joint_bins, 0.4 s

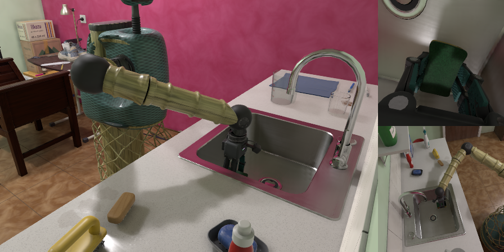R joints 115 45 53 101 105 69 47, 763 -257 805, 0 0 -100, 0 -100 0, 53. Torso joints 503. Camera 1119 -1051 1429, -52 73 -45, 81 58 1

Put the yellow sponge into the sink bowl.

120 126 124 127 123 119 130 118 128
